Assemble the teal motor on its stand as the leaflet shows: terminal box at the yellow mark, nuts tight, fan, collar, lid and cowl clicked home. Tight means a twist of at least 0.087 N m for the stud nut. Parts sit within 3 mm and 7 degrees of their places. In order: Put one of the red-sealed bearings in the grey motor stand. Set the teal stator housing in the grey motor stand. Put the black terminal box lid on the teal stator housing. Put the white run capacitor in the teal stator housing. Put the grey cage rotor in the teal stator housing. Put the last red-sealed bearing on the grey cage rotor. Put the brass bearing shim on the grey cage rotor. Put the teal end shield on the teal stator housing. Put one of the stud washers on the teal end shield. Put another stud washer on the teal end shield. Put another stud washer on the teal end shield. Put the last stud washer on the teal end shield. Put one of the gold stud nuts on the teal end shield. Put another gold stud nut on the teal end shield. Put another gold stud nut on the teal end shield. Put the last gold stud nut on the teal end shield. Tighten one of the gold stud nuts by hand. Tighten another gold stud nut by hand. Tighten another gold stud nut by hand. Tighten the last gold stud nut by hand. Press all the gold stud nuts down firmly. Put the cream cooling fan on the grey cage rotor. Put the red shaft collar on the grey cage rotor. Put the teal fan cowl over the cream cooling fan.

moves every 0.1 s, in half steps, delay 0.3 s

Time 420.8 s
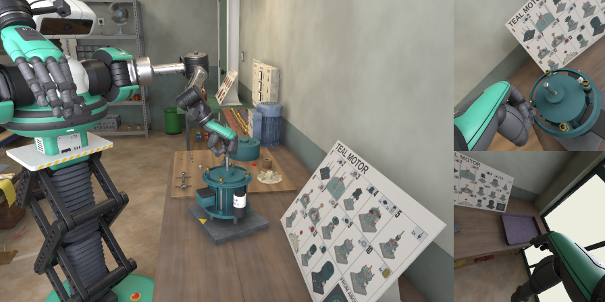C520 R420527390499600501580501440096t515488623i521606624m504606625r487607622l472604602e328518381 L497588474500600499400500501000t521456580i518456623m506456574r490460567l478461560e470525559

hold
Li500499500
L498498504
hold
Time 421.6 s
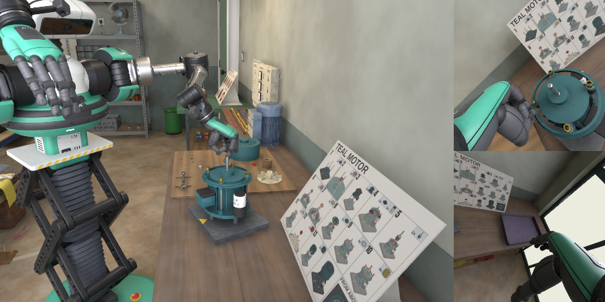C520 R419527390499600500580501440096t515488623i521606624m504606625r487607622l472604602e328518381 L498587474500600500400500501000t521456580i517452624m506456574r490460567l478461560e470525559

L457488481500502500500
L442498472500504500500e506492474
L440504470500506500500e506494468
L455510477e504498470
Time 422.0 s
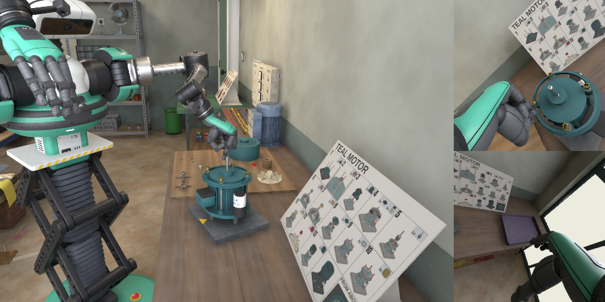C520 R419527390499600500580501440096t515488623i521606624m504606625r487607622l472604602e328518381 L496584473500600500400500501000t521456580i518453624m506456574r490460567l478461560e470524559

L481520491
L496518498
hold
hold
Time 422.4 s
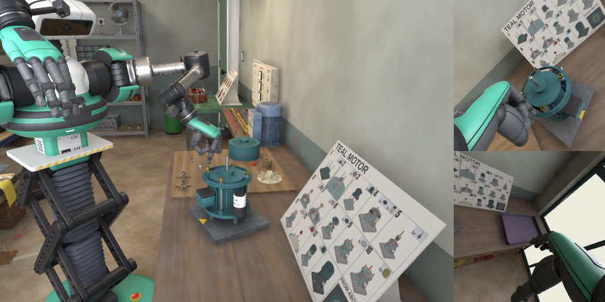C520 R419527390499600501580501440096t515488623i521606624m504606625r487607622l472604602e328518381 L485585467500600500400500504000t521456580i518453624m506456574r490460567l478461560e471523553

hold
hold
L505500486
L510500473502500498500
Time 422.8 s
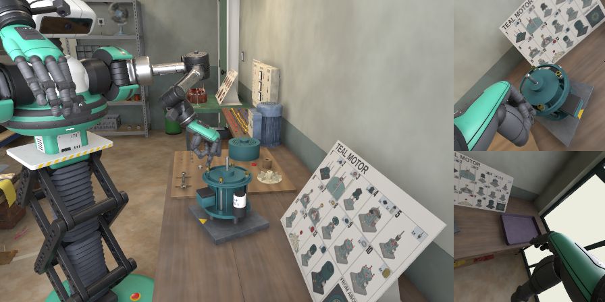C520 R419527390499600500580501440096t515488623i521606624m504606625r487607622l472604602e327517381 L485588468500600500400500504000t521456580i518453624m506456574r490460567l478461560e471524552

L506500468
L500500468
L490500467i500501500
L484500475
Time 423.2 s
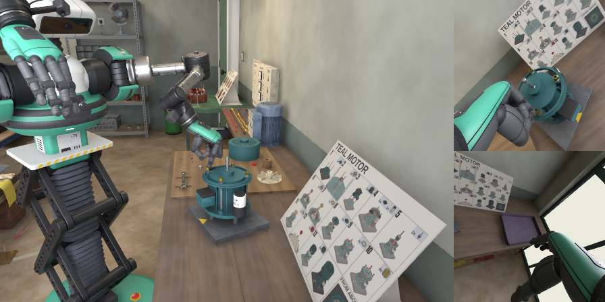C520 R419527390499600500580501440096t515488623i521606624m504606625r487607622l472604602e327517381 L486588464500600501400500504000t521456580i517453624m506456574r490460567l478461560e471524549

L482500495i500503499
L487498515
L494498528
L502500532
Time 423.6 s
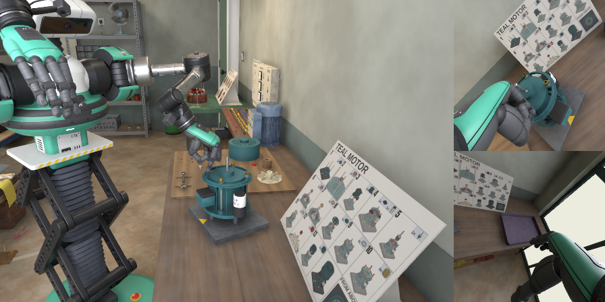C520 R419527390499600501580501440096t515488623i521606624m504606625r487607622l472604602e327517381 L485588458500600501400500504000t521456580i517452625m506456574r490460567l478461560e472524543

L510500535e498496534
L514500525500500500500e497492522
L516500505i499495502e499498508
L513498485e501496486
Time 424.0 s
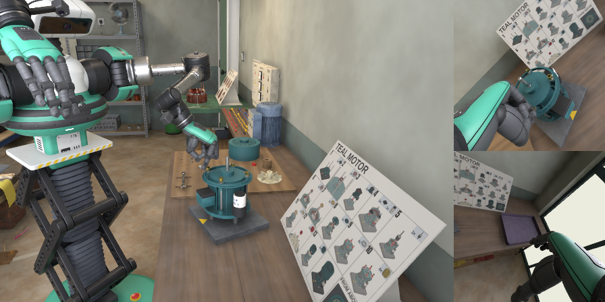C520 R419527390499600501580501440096t515488623i521606624m504606625r487607622l472604602e327517381 L483588464500600501400500504000t521456580i518457623m506456574r490460567l478461560e472525547

L506502474e504504476
L500498468e502498468
L490500469i501503499
L485496477
